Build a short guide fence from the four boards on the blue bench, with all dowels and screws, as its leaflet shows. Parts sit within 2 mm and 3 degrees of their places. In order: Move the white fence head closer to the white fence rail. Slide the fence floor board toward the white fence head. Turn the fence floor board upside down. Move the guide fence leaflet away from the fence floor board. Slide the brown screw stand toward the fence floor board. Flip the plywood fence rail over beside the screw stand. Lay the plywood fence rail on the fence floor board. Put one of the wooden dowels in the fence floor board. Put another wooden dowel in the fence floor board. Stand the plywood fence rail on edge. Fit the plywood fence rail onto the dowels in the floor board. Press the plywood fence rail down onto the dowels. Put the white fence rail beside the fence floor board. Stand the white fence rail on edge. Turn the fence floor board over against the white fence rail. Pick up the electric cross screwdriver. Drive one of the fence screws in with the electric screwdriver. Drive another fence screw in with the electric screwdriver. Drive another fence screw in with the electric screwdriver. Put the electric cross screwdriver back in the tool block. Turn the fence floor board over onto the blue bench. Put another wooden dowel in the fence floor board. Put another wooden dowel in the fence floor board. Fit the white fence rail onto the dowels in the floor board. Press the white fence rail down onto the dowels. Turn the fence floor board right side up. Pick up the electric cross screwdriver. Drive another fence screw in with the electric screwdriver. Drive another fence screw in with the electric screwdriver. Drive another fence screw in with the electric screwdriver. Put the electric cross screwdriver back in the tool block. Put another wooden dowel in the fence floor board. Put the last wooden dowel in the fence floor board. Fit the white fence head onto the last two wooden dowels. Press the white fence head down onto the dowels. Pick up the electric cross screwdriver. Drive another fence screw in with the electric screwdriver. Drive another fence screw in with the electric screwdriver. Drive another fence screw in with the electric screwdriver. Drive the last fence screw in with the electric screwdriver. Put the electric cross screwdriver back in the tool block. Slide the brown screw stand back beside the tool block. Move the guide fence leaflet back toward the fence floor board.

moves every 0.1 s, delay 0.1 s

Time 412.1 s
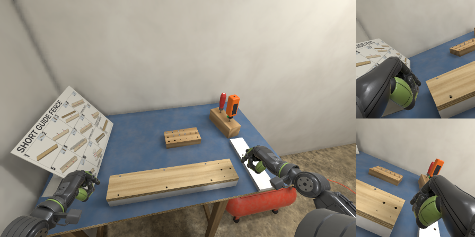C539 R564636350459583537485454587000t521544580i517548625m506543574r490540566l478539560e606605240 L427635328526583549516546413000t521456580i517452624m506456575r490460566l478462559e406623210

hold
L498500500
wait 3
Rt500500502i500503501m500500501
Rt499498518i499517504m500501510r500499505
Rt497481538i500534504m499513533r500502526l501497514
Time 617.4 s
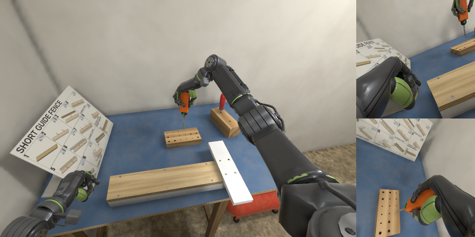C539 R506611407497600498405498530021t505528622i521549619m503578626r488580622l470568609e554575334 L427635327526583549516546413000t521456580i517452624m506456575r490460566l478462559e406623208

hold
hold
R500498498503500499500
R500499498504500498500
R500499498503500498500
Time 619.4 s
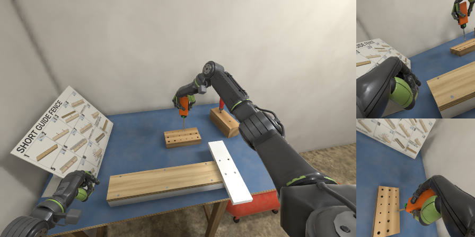C539 R505615408499600503405498530021t503527622i520547618m505577625r488580622l470569609e555579333 L427635327526583549516546413000t521456580i517452624m506456575r490460566l478462559e406623209

hold
hold
hold
R500498498
R500495498
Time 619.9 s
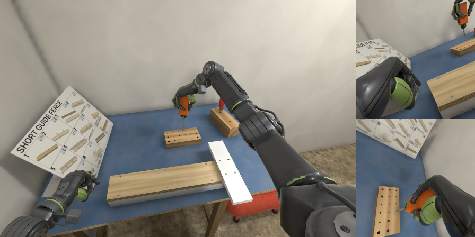C539 R505615408499600503405499530020t503527622i521547618m505577625r489580622l470569609e555579333 L427635327526583549516546413000t521456580i517452624m506456575r490460566l478462559e406623209

R500491498
R500487498
R500483497
R500481497
R500481498
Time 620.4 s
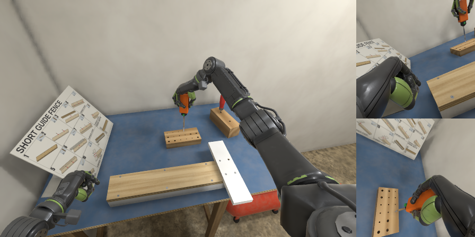C539 R506611407499600502405499530020t503527622i521547618m505578625r489580622l471569610e556577333 L427635327526583549516546413000t521456580i517452624m506456575r490460566l478462559e406623208

R500483498
R500488499
hold
hold
hold
R501486495
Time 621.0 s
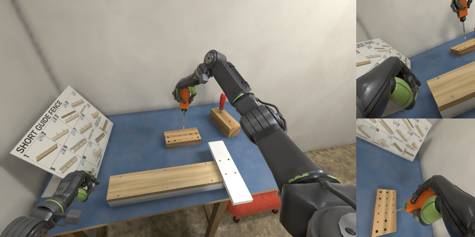C539 R506605407499600503405499530020t503527622i521547618m505578625r489580622l471569610e555574334 L427635327526583549516546413000t521456580i517452624m506456575r490460566l478462559e406623208

R504473492
R510463488501499500500e512488501
R515462482500497500500e517489499
R522473474500491500500e524497495
R528488467499486500500
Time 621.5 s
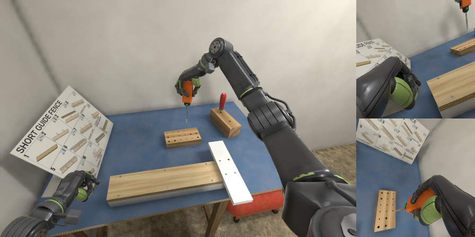C539 R510592403499600503404499528020t503527622i521547618m505578625r489580622l471569610e561571334 L427635327526583549516546413000t521456580i517452624m506456575r490460566l478462559e406623208

R532496464499484500500t507540481i500499499m500478493r500493499
R533498463499483500500
R533499463499483499500
R533499463499483499500
R533499462499483500500e532499484
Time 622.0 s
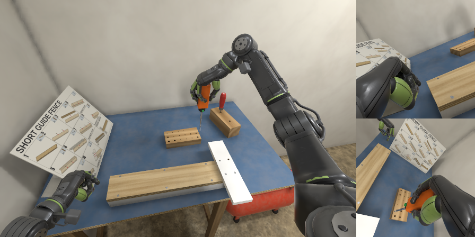C539 R526589385499600502400499500021t504527622i521547618m505578625r489580622l471569610e578575328 L427635327526583549516546413000t521456580i517452624m506456575r490460566l478462559e406623209

R533499462499483500500e534494482
R533499462499483500500e535490479
R533499463498483500500e533487478
R532502464498484500500e531488476
R529507467499487500500
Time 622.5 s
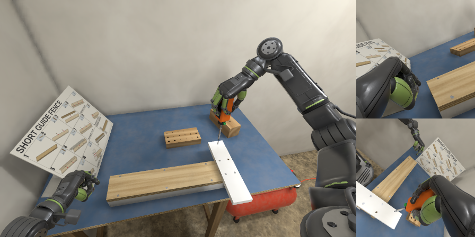C539 R545590366499600501405499469021t504527622i521547618m505578625r489580622l471569610e597572317 L427635327526583549516546413000t521456580i517452624m506456575r490460566l478462559e406623209

R521513476499492500500
R512516486
R504511493
R501502497500500500500
R500498499
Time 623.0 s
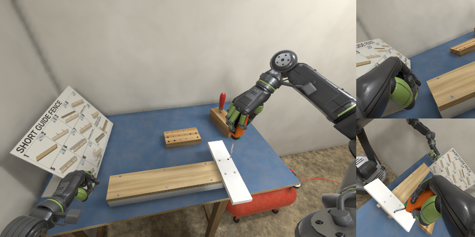C539 R554596356499600499410499457021t504527622i521547618m505578625r489580622l471569610e607567307 L427635327526583549516546413000t521456580i517452624m506456575r490460566l478462559e405623209

hold
hold
R499501498502500500500
R499503497504500501500
hold
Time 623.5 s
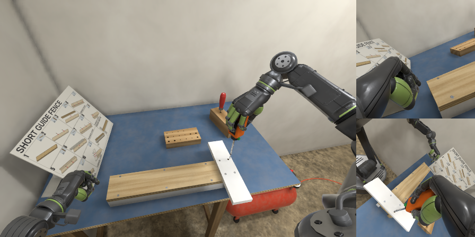C539 R554597356499600501410500457021t504527622i521547618m505578625r489580622l471569610e608567306 L427635327526583549516546413000t521456580i517452624m506456575r490460566l478462559e406623209

R500499498
hold
hold
hold
R500499498
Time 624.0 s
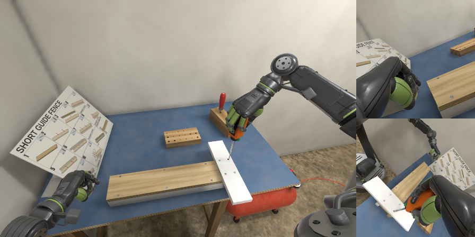C539 R554598356499600503410500457021t504527622i521547618m505578625r489580622l471569610e609566305 L427635327526583549516546413000t521456580i517452624m506456575r490460566l478462559e406623209

R500501498
R499503498
R499503498
R499503498
R500504499i499500500m501477493
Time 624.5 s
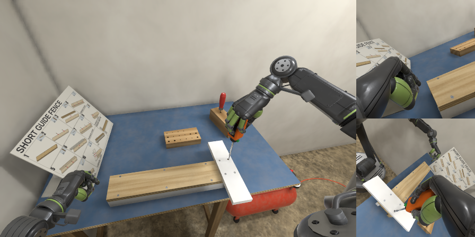C539 R554600356498600503410500457021t504527622i521547618m505578625r489580622l471569610e610566305 L427635327526583549516546413000t521456580i517452624m506456575r490460566l478462559e406623209

R500498499500500500500
hold
hold
hold
hold
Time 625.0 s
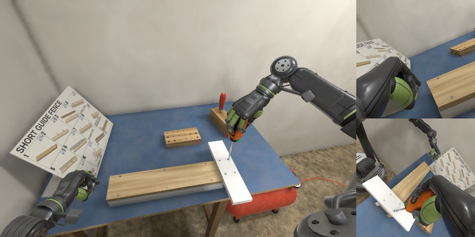C539 R554600356498600503410499457021t504527622i520548618m505578625r489580621l470569610e610565304 L427635327526583549516546413000t521456580i517452624m506456575r490460566l478462559e406623209

hold
R500496498
R500493497501499500500
R499491497502499500500
R499491497503499500500
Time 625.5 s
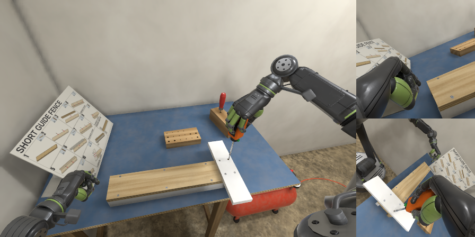C539 R554599355498600503410500456021t504527622i520548618m505578625r489580621l470569610e610565304 L427635327526583549516546413000t521456580i517452624m506456575r490460566l478462559e406623209

hold
hold
R500498499500500501500
hold
hold
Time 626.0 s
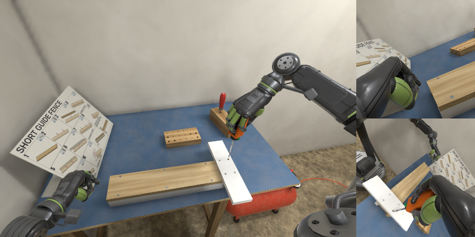C539 R554597355498600505410500456021t504527622i520548618m505578625r489580621l470569610e610564304 L427635327526583549516546413000t521456580i517452624m506456575r490460566l478462559e406623209

R499499499499500499500
R499500499498500499500
R499499499
hold
hold
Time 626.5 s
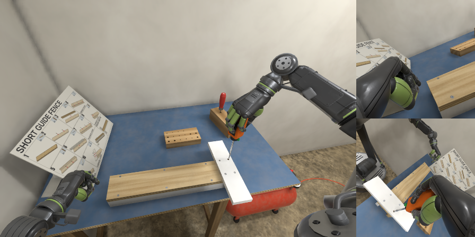C539 R554598356498600503410500456021t504527622i520548618m505578625r489580621l470569610e609566305 L427635327526583549516546413000t521456580i517452624m506456575r490460566l478462559e406623209

hold
R500500498
R500502499
R499503499
R499503498
R500503498
R500502498
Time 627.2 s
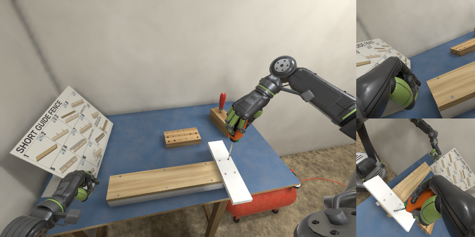C539 R554600356498600503410500456021t504527622i520548618m505578625r489581621l470569610e609566304 L427635327526583549516546413000t521456580i517452624m506456575r490460566l478462559e406623209

R499502498
R499503498
R500503499
R500503499
R499503498
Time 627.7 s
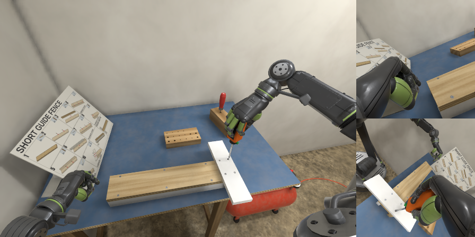C539 R554603356498600503410500456021t504527622i520548618m505578625r489581621l470569610e610566304 L427635327526583549516546413000t521456580i517452624m506456575r490460566l478462559e406623209

R499503498t508540481m500477493
R499502498
R500503498
hold
R500498499
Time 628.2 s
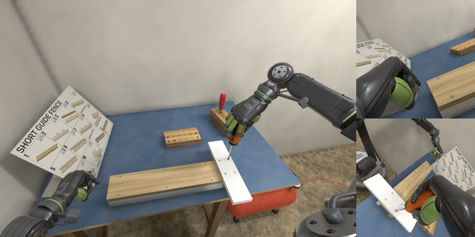C539 R554604356498600504410500456021t504527622i520548618m505578625r488580621l470569610e610566304 L427635328526583549516546413000t521456580i517452624m506456575r490460566l478462559e406623209

hold
hold
hold
hold
hold
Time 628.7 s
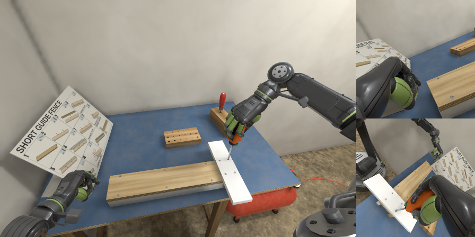C539 R554604356498600503410500455021t504527622i520548618m505578625r488581621l470569610e610566304 L427635327526583549516546413000t521456580i517452624m506456575r490460566l478462559e406623209

R500499499
R500502499
R499504499
R500507499
R500509499
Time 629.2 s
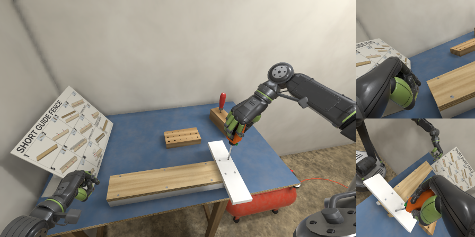C539 R554604356498600504410500456021t504527622i520548618m505578625r488580621l470569610e610566304 L427635328526583549516546413000t521456580i517452624m506456575r490460566l478462559e406623209

R500511499
R500512500
R501512500t516542480i500499500m500479495r499493499l502498500
hold
R500513500
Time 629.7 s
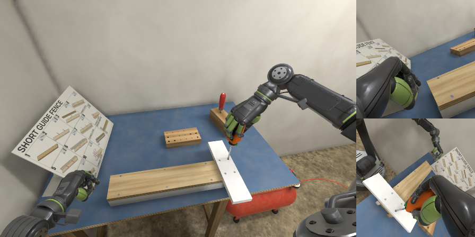C539 R554605356497600505411500455021t504527622i520547618m505578625r488580621l470569610e611566305 L427635328526583549516546413000t521456580i517452624m506456575r490460566l478462559e406623210

hold
R501513501
hold
hold
R500513501
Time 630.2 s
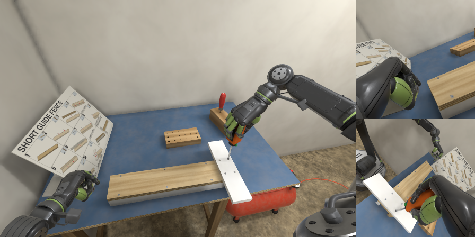C539 R554605356497600505411500455021t507528622i521548618m504578626r487580621l470568610e611566305 L427635328526583549516546413000t521456580i517452624m506456575r490460566l478462559e406623210

hold
R500513501
hold
R501513501
hold
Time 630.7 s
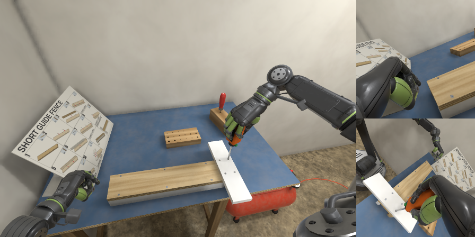C539 R554606356497600505411500455021t507528622i521548618m504578626r487580621l470568610e610566305 L427635328526583549516546413000t521456580i517452624m506456575r490460566l478462559e406623210

R501513500
hold
R500513501
R500513501
hold
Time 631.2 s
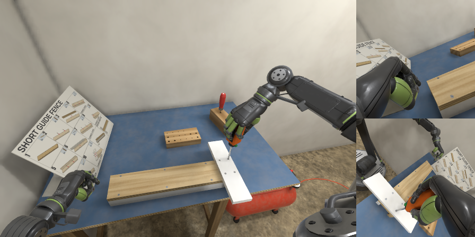C539 R554606356497600505411500455021t507528622i521548618m504578626r487580621l470568610e611566305 L427635328526583549516546413000t521456580i517452624m506456575r490460566l478462559e406623210

hold
R501513501
R501513500
R500513500
hold
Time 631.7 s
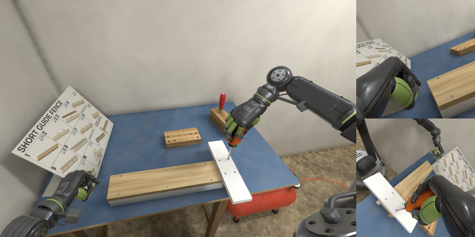C539 R554607356497600505411500455021t507528622i521548618m504578626r487580621l470568610e611566304 L427635328526583549516546413000t521456580i517452624m506456575r490460566l478462559e406623210

hold
hold
hold
R501508500
R501503500
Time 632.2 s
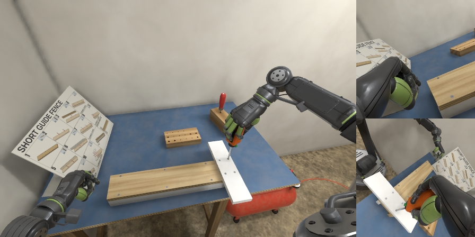C539 R554607356497600505411500454020t506527622i521547618m505578626r488581621l470568610e611566304 L427635328526583549516546413000t521456580i517452624m506456575r490460566l478462559e406623210

R500497500
R500490500
R500481499t512543478i499494497m501474493l503499500
R499476498t511544477i499490496m501471492l503495500
R499482497
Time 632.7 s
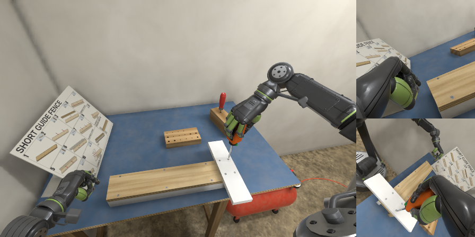C539 R555603356498600503411500455021t508529623i521549619m503579626r487580621l470567610e610566304 L427635327526583549516546413000t521456580i517452624m506456575r490460566l478462559e406623209

hold
hold
hold
hold
R501491507500501500500
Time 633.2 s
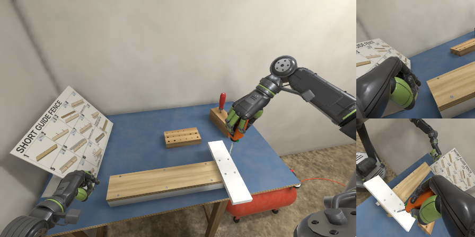C539 R554600356498600503410500456020t509528623i521549620m502578627r487579621l469564610e609566304 L427635327526583549516546413000t521456580i517452624m506456575r490460566l478462559e406623209

R502484516500504500500t509544477i499490494r501493499l504499499
R502487520500509501500
R502494520500515501500
R503497520500518500500
R503497520500519500500
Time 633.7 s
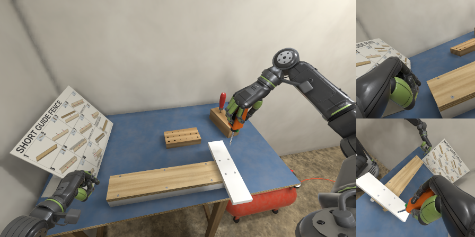C539 R556596365498600502404499471021t506528623i519548619m501578627r487579621l468565610e605569309 L427635327526583549516546413000t521456580i517452624m506456575r490460566l478462559e406623209

R503497521500519501500t511545477l506497500
R503497521501518501500
R503498521501518500500
R503497520500518500500
R503497520500518501500
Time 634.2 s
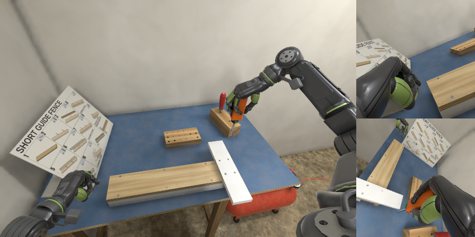C539 R558596377499600502400499506021t506528623i519548619m501578627r487579621l468565610e603570311 L427635327526583549516546413000t521456580i517452624m506456575r490460566l478462559e406623209

R503497521501519501500
R503497521501519500500
R503497521500518500500
R502498520500518501500t510545478m504472491r501494500l507498499
R502497520501518501500
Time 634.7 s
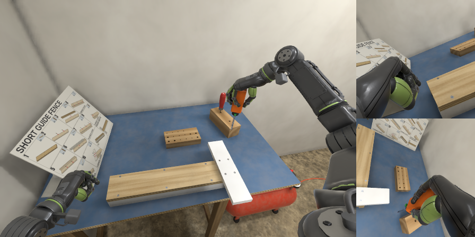C539 R559596390498600501408498539021t506528623i519548619m501578627r487579621l468565610e600571313 L427635327526583549516546413000t521456580i517452624m506456575r490460566l478462559e406623209

R503497520501518500500
R503497521501518500500
R503497521500519500500
R503497520500519501500t511546477i501494497
R503497520501518501500
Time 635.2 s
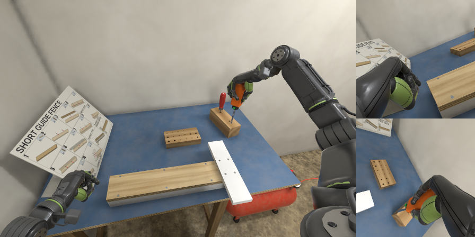C539 R561596402498600501427498569020t505527623i519546618m504577627r487579622l469566610e596571317 L427635327526583549516546413000t521456580i517452624m506456575r490460566l478462559e406623209

R503497520501518500500
R503497521500518500500e488495510
R502498521500518500500
R503504521500516500500
R503511520501513500500
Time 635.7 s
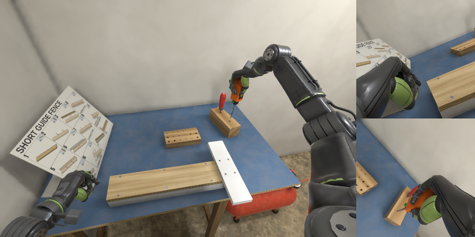C539 R563596414497600501454498589019t507528623i521546618m505578627r488580622l470566610e591570322 L427635327526583549516546413000t521456580i517452624m506456575r490460566l478462559e406623209

R502517515501508499500
R501519510
R500512504
hold
Rt507545477r500493499
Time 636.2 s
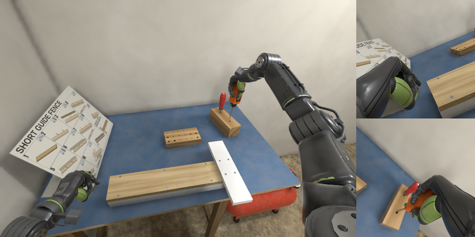C539 R564605421498600501463498593019t507528623i521546618m505578627r488580622l470566610e584572325 L427635327526583549516546413000t521456580i517452624m506456575r490460566l478462559e406623208

R500497497
hold
R499500498501500498500
R498503497501500496500
hold
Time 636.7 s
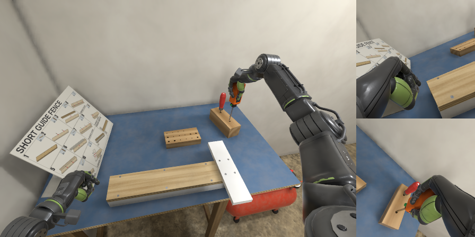C539 R564606421500600502463498593019t507528623i521545618m505578627r488579622l470566610e585572325 L427635327526583549516546413000t521456580i517452624m506456575r490460566l478462559e406623208

hold
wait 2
R499498498
R499500498
R499502498
R500503498i499496498
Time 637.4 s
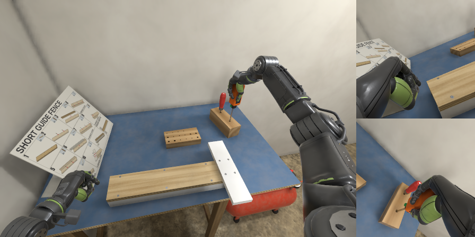C539 R564607420501600502463499593019t507528623i521545618m505578627r488579622l470566610e585573324 L427635327526583549516546413000t521456580i517452624m506456575r490460566l478462559e406623208

R500503499
R500502499
R499503498
R499503498
R499502498
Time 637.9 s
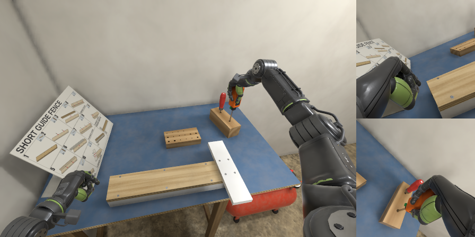C539 R564611420501600502463499593019t506528623i520546618m505578627r488580622l470566610e585574324 L427635327526583549516546413000t521456580i517452624m506456575r490460566l478462559e406623208

R499500498
hold
hold
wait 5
R499503498
R499509498
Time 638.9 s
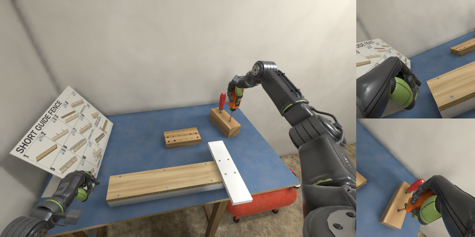C539 R564612420501600502463498593019t506528623i520546618m505578627r488580622l470566610e585575324 L427635327526583549516546413000t521456580i517452624m506456575r490460566l478462559e406623208

R500512498
R500512498
R499512498
R499511498
R500508498
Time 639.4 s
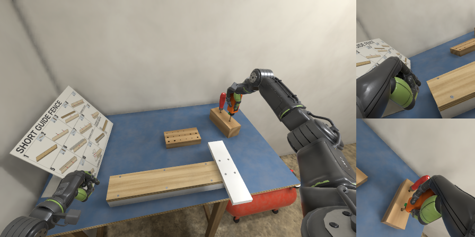C539 R564620420501600502463499593019t506528623i520546618m505578627r488580622l470566610e585578323 L427635327526583549516546413000t521456580i517452624m506456575r490460566l478462559e406623208

R500504498
R500502498
R500501498
hold
R499498498
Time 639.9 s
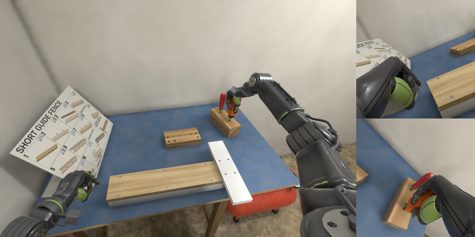C539 R564623420501600502463498593019t506528623i520546618m505578627r488580622l470566610e585579323 L427635327526583549516546413000t521456580i517452624m506456575r490460566l478462559e406623208

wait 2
R500498498t504536485i500497498m500478493r501495499l503497500
Rt501513497i500499500m500492499r500498500l501499500
Rt500499500i500501500m500501500r500501500l500501500
Rt500497500i500503501m501503500r500503500l501504500
R499497498t500496500i500506501m501505500r500505500l501506500
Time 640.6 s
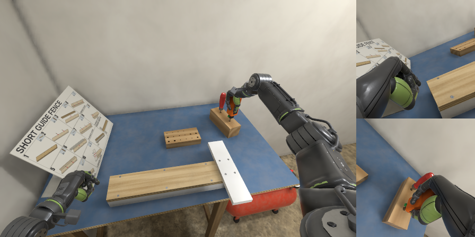C539 R564623420501600502463498593021t506526623i520546619m504578627r488580622l469566610e585579323 L427635327526583549516546413000t521456580i517452624m506456575r490460566l478462559e406623208

Rt505483500i500530506m500514498r500517500l503516500
Rt507480501i500544506m499517498r500520499l503524498
Rt507485500i500547502m499510498r500519498l506523496
Rt505495500i499538497m499502499r500514497l505513497
Rt503500500i500513498m500495500r500502500l504505498
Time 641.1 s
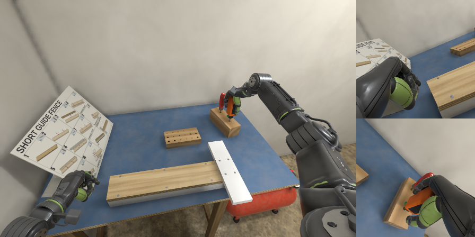C539 R564623420501600502463498593069t512507624i521586625m504596625r488602621l471590609e585579323 L427635327526583549516546413000t521456580i517452624m506456575r490460566l478462559e406623209

R500498499i500493502m500493501r500492501l500497501
R500490498i501485503m500493500r500486502l499494502
R499481498i501487502r500487501
R499472498r500489500l498501500
R500466497m500499500r500492500
